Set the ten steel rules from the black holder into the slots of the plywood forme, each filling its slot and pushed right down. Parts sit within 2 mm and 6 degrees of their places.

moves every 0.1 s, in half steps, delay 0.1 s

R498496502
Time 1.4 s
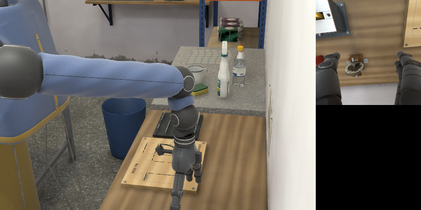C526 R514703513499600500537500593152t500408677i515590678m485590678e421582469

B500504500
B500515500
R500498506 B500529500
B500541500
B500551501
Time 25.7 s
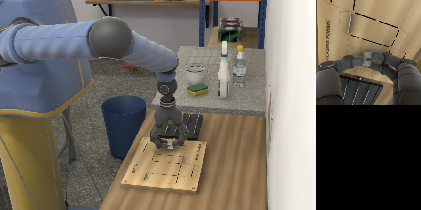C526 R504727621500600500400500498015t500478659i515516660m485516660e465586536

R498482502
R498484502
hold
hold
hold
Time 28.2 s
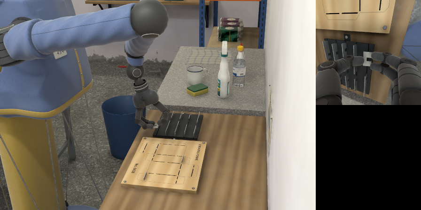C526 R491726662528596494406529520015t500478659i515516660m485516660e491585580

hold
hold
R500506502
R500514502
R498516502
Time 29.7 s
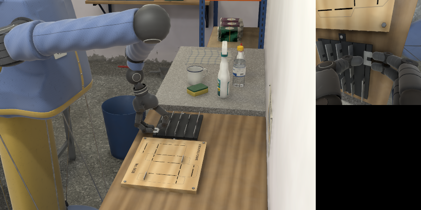C526 R491731662529596494406529520022t500474659i515519660m485519660e493590581

Ri500503500m500503500
hold
R500496502
R500490502
R498482502
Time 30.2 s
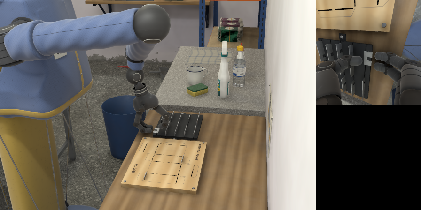C526 R491730662529596494406529520029t500473659i515525660m485525660e492590581

R498474502e494478496
R498470502e492472497
R498470504
R498472502
R500482502
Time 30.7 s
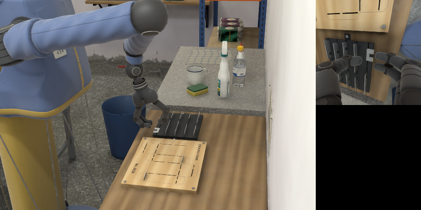C526 R491724662529596494407529520029t500473659i515525660m485525660e491584581

hold
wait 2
R498498502
Rt500493507i500507507m500508507
Rt500474518i500528518m500528518
Rt500455520i500550519m500551519
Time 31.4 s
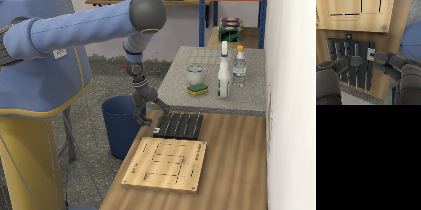C526 R491722662529596494407529520032t500472660i515526661m485526662e490582580

Rt500446511i500556510m500555510
Rt500460501
Rt500478496i500519497m500519497
hold
Rt500497499
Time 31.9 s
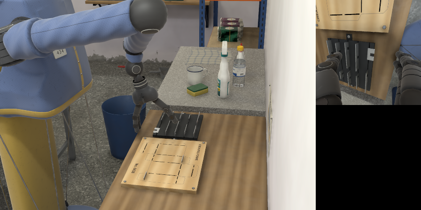C526 R491722662529596494407529520152t500411678i515588679m485588679e490582580

R498494502
R498480502
R506468502
R544466495503500508500
R581474486503500518500
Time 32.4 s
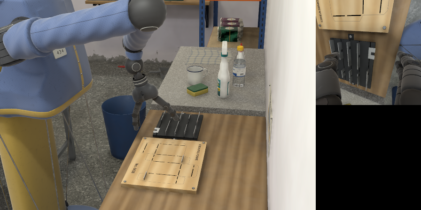C526 R491719662529596494407529520152t500408677i515590678m485590678e489579579

R601492478506500522500e473512434
R595506481505500520500
R557506490503500512500
R516500499
hold
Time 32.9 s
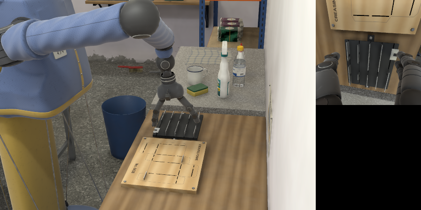C526 R512718657512599498403512521152t500408677i515590678m485590678e484581566

hold
hold
hold
R500500502
R500500504
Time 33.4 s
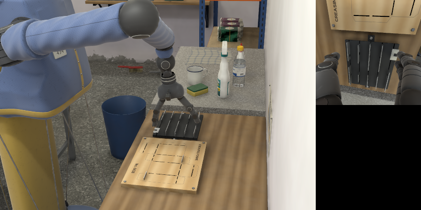C526 R512717657513599498403513521152t500408677i515590678m485590678e484581566

hold
hold
hold
R496512502
R496524502
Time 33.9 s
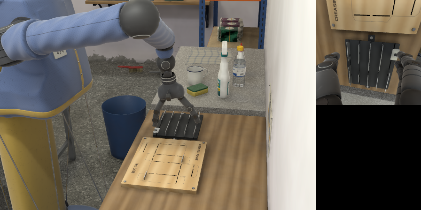C526 R512718657513599498403513521152t500408677i515590678m485590678e484581566

R496524502
R498518502
R498512502
R498508502
R498504502
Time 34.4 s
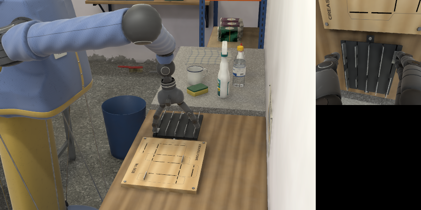C526 R512724657513599498403513521152t500408677i515590678m485590678e486586567

hold
R494500504
R492500505
R490498505498500496500
R490496505498500494500
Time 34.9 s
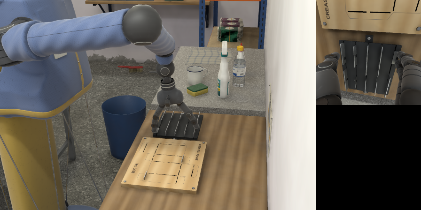C526 R511724658512599498403513521152t500408677i515590678m485591678e486587567

R492496505499500492500
R494496504499500492500
R492498503497500492500
R492498505497500492500
R492498505497500492500i500501501
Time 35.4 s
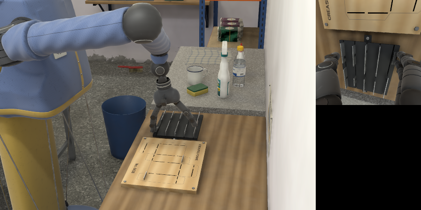C526 R509723658518598496404518521152t500408677i515591678m485591678e486585568

R494498504497500492500i500500501
R494498504497500492500m500499501e503494508
R494498502499500492500e501494508
R496498502499500492500i500498501m500498501e500496504
R496498502498500494500e502500504
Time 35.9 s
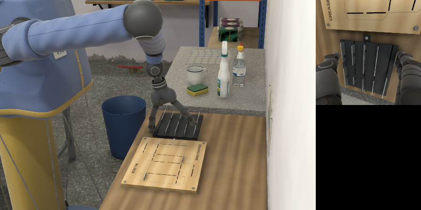C526 R508723658524597495405525520152t500408677i515592678m485592678e487584570

R496500504498500494500i500497501m500497501
R496500504497500492500
R498500502i500497501m500497501
R500500502
R502500504500500496500i500496501
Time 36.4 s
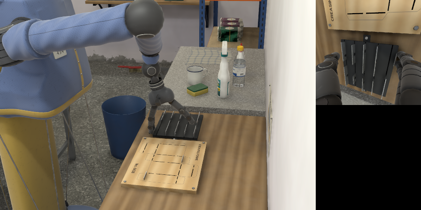C526 R507723659528596494406529520152t500408677i515592678m485591678e488583573

R503498508500500494500m500497501
R501496512497500492500
R501496512497500492500
R501496512498502494500i500495501m500496502
R501496512
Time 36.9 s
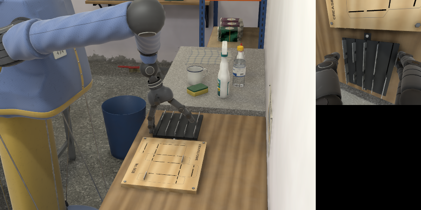C526 R507722660532595493407532520152t500408677i515592678m485592678e489583575

R499500510500500498500
R496502506502500500500i500496502m500496502
R496502502502500504500m500496501
R498504502500500506500
R502502502
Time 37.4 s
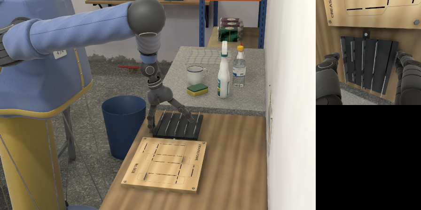C526 R507723661530595494407530520152t500408677i515589678m485589679e489583576

R506500502i500499501m500499500
R506498502
R506498502i500499501m500499501
R504498504
R502498506i500497501
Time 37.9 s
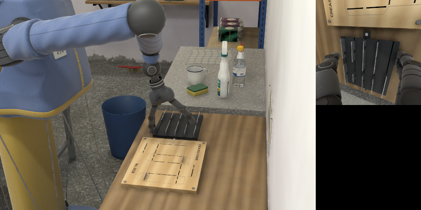C526 R508723661529596494406529520152t500408677i515592678m485591678e489584576

hold
R498498504
Ri500496501
R496498504
Rm500497501
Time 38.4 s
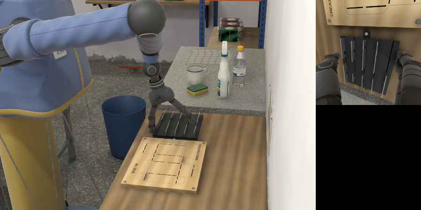C526 R508723662529596494406529520152t500408677i515590678m485591678e489584576

R496498502
R496498502i500498501m500498500
R496498502i500499501
R494498504
R490494505m500501500
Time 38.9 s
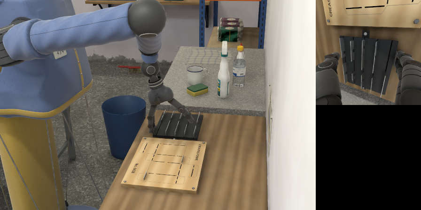C526 R507723662529596494407530520152t500408677i515588679m485588679e489584576

R488488505500500502500i500501500m500502500
R490480505502500506500i500502499m500502499
R496474502503500512500
R500474502503500516500
R502484502503500512500m500501500
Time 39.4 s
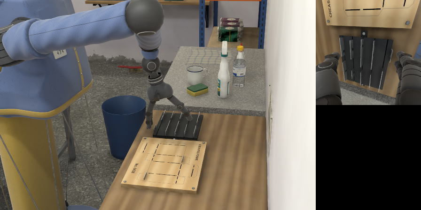C526 R505719662523597495405524520152t500408677i515590678m485590678e488581574

hold
hold
hold
hold
R498498502
hold
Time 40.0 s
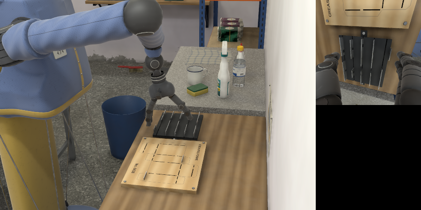C526 R505718662520598496404520521152t500408677i515590678m485591678e487581572

R498498502
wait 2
R496498502t500504500i500496500m500496500
R494498502t500512500i500488500m500488500
R490498505m500488500e500496502
R486498505t500510499i500490499m500489499
R486498505500500502500t500508499i500490499m500489499
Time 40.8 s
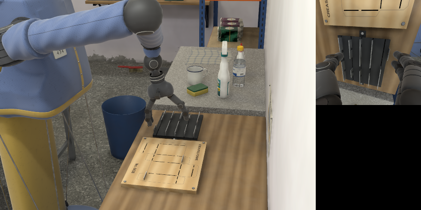C526 R504718662520598496404520520137t500419677i515579679m485579678e487580572

R486498505t500507500i500489500m500489500
R486498505t500506500i500488500m500488500
R484498505t500506500i500488500m500487500
R484498505500500502500t500507500i500488500m500488500
R484498505t500508500i500488500m500488500
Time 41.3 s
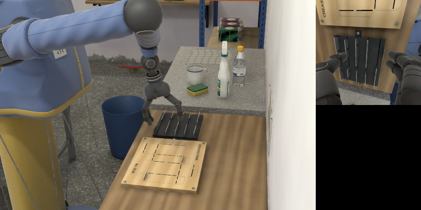C526 R500718663519598497404519520109t500430677i515562678m485561678e487580573

R484498505t500509500i500488500m500488500
R486498505500500502500t500509500i500488500m500488500
R486498507t500509500i500488500m500488500
R484498507t500509500i500488500m500488500
R484498505498500502500t500510500i500488500m500488500
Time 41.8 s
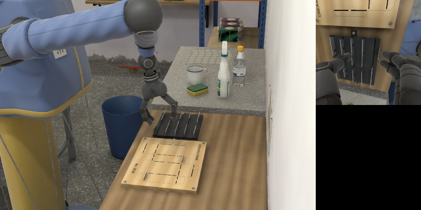C526 R496718664517598497404517521079t500443677i515544678m485544678e487580573

R484498505t500511500i500488500m500488500
R486498505t500512500i500488500m500488500
R486498505t500512500i500488500m500488500
R486498505502500502500t500512500i500495500m500495500
R484500505t500512500i500495500m500495500
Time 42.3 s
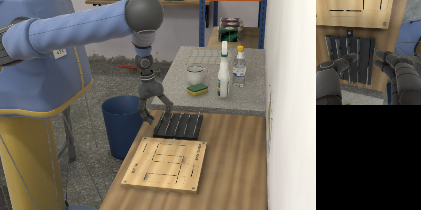C526 R492718665516599497404516521044t500460677i515527678m485526678e488580574

R484506505500500502500t500512500i500497500
R486512507t500501500i500499500m500499500
R490514505t500506498i500493498m500493498
R492514503t500504500i500499500m500499500e502508500
Re500504500
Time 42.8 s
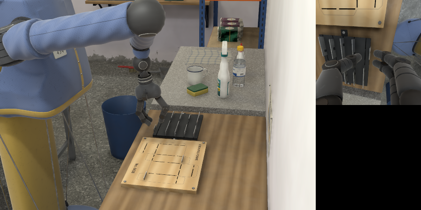C526 R489721665515599497403515521028t500471676i515522677m485521677e489583575

R498500502t500503501
Rt500506498i500495499m500496499
Rt500502500i500501500m500501500
R500500502i500501500
R500512500
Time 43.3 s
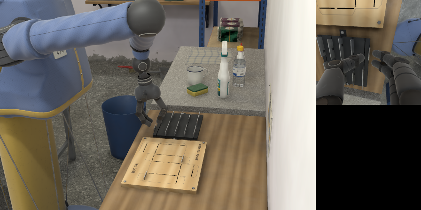C526 R489721665515599497403515521021t500477676i515521678m485521677e489583575

R498524500500502500500
R498528500
R498524502
R498512502
R498502502
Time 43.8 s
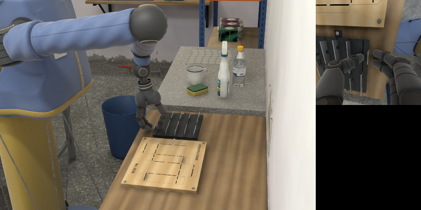C526 R489728665515599497403515522024t500476677i515522678m485522678e490588575

hold
Rt500504500i500496500m500497500
Rt500505500m500496500
R500500502t500505500i500496500m500496500
Rt500505500i500496500m500496500
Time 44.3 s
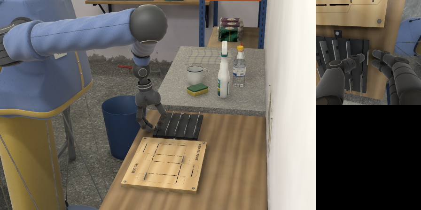C526 R489727665515599497404515522018t500479677i515519678m485520678e490589575

Rt500506499i500496500m500496500
Ri500496500m500496500
Rt500506499i500496500m500496500
Rt500505500i500496500m500496500
Rt500505500i500495500m500496500
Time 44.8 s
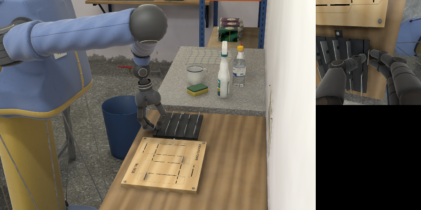C526 R489727665515599497404516522009t500483677i515514678m485514678e490589576

Rt500505500i500495500m500496500
Rt500506499i500495500m500496500
Rt500506499i500496500m500496500
R496502502t500504499i500499500m500499500
R498492502t500509496i500493497m500493497
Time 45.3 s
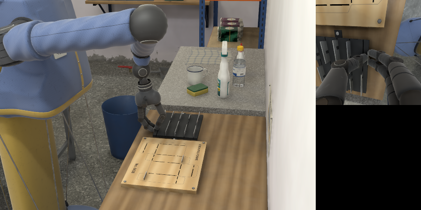C526 R489728665515599497404515521000t500487677i515509678m485510678e490589576

R500482502t500519490i500485493m500486493
R504470502t500526485i500480489m500481490
R512464501t500524487
R524470498i500479490m500481491e487472487
R530478496i500480490e489482485
